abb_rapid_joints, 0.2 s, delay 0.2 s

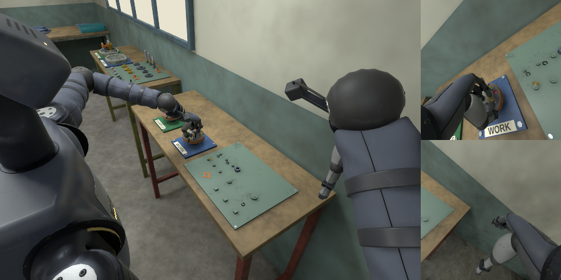R joints 100 60 -62 111 -101 98 -133, 505 -275 356, 0 0 -100, 100 0 0, 96, tips 15 -12 123, 21 106 124, 4 106 125, -13 107 122, -28 104 102. L joints 95 72 -110 112 51 -54 64, 535 354 72, 0 0 -100, -99 -14 0, 4, tips 18 -32 107, 19 -59 108, 6 -44 68, -10 -42 60, -21 -40 54. Torso joints 704. Base. Camera 131 -389 672, 45 67 -60, 83 -56 0
T_ROB_R: MoveAbsJ [99.6,60.0,-62.3,111.2,-101.1,98.0,-133.1], vmax, fine, tool0;
T_ROB_R: g_MoveTo 96.0;
T_ROB_R: Set_thumb [14.9,-12.0,123.1];
T_ROB_R: Set_index [21.1,105.6,124.2];
T_ROB_R: Set_middle [3.9,106.3,125.3];
T_ROB_R: Set_ring [-12.5,106.7,121.6];
T_ROB_R: Set_little [-28.1,104.4,102.2];
T_ROB_L: MoveAbsJ [94.7,72.1,-110.4,112.4,50.8,-53.7,64.4], vmax, fine, tool0;
T_ROB_L: g_MoveTo 4.4;
T_ROB_L: Set_thumb [17.7,-32.2,106.7];
T_ROB_L: Set_index [18.5,-59.0,108.3];
T_ROB_L: Set_middle [6.5,-44.2,67.9];
T_ROB_L: Set_ring [-10.2,-41.7,60.1];
T_ROB_L: Set_little [-21.4,-40.0,54.4];
Set_torso [704.3];
Set_base [0.0,0.0,0.0];

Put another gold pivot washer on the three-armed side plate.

T_ROB_L: MoveAbsJ [93.9,71.8,-110.5,112.0,50.0,-53.1,65.0], vmax, fine, tool0;
T_ROB_L: g_MoveTo 0.8;
T_ROB_L: Set_thumb [17.2,-34.2,105.1];
T_ROB_L: Set_index [19.1,-55.0,105.8];
T_ROB_L: Set_middle [6.5,-44.3,68.0];
T_ROB_L: Set_ring [-10.4,-41.9,60.1];
T_ROB_L: Set_little [-21.0,-39.8,54.8];
